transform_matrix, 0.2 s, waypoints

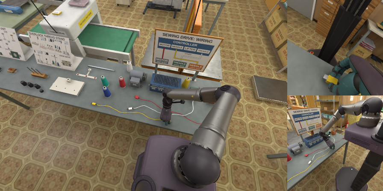R 360 59 23, 0 -18 -98, -100 0 0, 12, tips 15 33 124, 23 60 125, 6 60 124, -10 40 61, -21 40 55. Base. Camera 8 169 952, 49 12 -86, 23 -97 0
matrix: 0.003 -1.000 0.000 0.360 -0.984 -0.003 -0.177 0.059 0.177 0.001 -0.984 0.023; gripper: 0.012; thumb: 0.015 0.033 0.124; index: 0.023 0.060 0.125; middle: 0.006 0.060 0.124; ring: -0.010 0.040 0.061; little: -0.021 0.040 0.055
base: 0.000 0.000 0.000

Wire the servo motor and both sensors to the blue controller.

matrix: 0.306 -0.950 0.054 0.388 -0.936 -0.311 -0.166 -0.006 0.175 0.001 -0.985 0.057; gripper: 0.001; thumb: 0.018 0.057 0.114; index: 0.021 0.046 0.120; middle: 0.005 0.050 0.120; ring: -0.010 0.041 0.057; little: -0.021 0.041 0.052
base: 0.000 0.000 -0.001
